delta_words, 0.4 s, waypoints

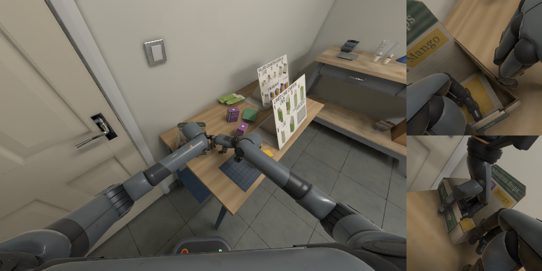R 76 611 443, -20 96 17, -78 -26 57, 29, tips 17 26 124, 26 75 125, 6 68 124, -14 68 121. L -32 627 438, 5 96 -28, 11 -28 -95, 7, tips 14 -24 124, 24 -49 118, 6 -45 64, -14 -42 57. Base. Camera 639, 0 75 67, 100 0 0

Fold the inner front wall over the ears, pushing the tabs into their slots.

R down 3 away 7 tipaway 0 close 1t500500500i500497500m500500500r500501500 L right 2 down 14 near 2 tipnear 1 close 7t504487498i501491505m500500500r500500500
